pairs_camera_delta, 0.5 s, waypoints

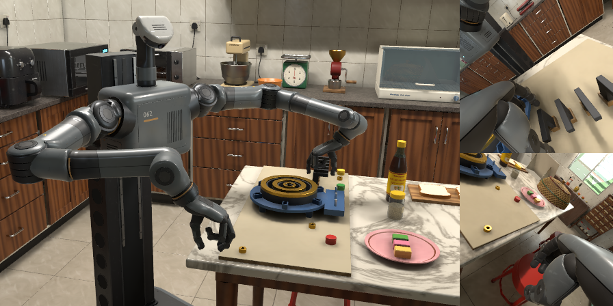R -46 220 1177, -2 96 29, 100 0 8, 30, tips 17 23 123, 26 70 125, 6 70 124, -13 40 66. L 340 70 1811, -2 96 29, 100 4 -5, 48, tips 17 -3 124, 28 -90 125, 6 -44 75, -13 -40 67. Base. Camera 681, 2 -96 -29

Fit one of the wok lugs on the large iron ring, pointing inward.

R: position x=+0 y=+0 z=+0 grip=+1 thumb thumb_x=+0 thumb_y=+0 thumb_z=+0 index index_x=+0 index_y=+0 index_z=+0 middle middle_x=+0 middle_y=+0 middle_z=+0 ring ring_x=+0 ring_y=+0 ring_z=+0 | L: position x=+0 y=+10 z=+3 rotation rx=+0.4 ry=+0.4 rz=-0.2 grip=-29 thumb thumb_x=+1 thumb_y=-20 thumb_z=-1 index index_x=-1 index_y=+22 index_z=-1 middle middle_x=+0 middle_y=+0 middle_z=-1 ring ring_x=+0 ring_y=+0 ring_z=-2 | base forward=+0 left=+0 turn_left=+0.0
